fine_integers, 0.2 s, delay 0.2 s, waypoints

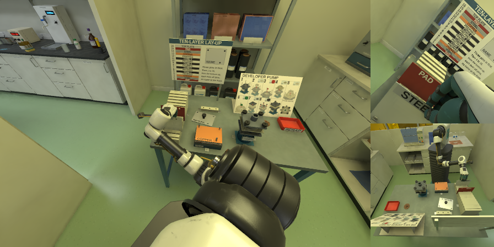R 472 -453 171, 17 -29 -94, 49 -80 34, 0, tips 14 42 124, 20 53 125, 2 53 125, -13 53 122, -28 51 109. Base. Head -52 46. Camera 42 -68 706, 43 -54 -72, -78 -62 0
47199,-45266,17106,27003,7551,1200,0,1447,4203,12393,2009,5294,12508,230,5286,12468,-1287,5330,12205,-2783,5053,10941,0,0,0,-9016,7987

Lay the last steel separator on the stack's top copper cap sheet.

45236,-44611,21510,25692,8397,1342,19,1981,7797,10335,1893,3269,11538,445,4379,12011,-1178,4703,11937,-2778,5049,10941,16,-35,6,-9010,7985
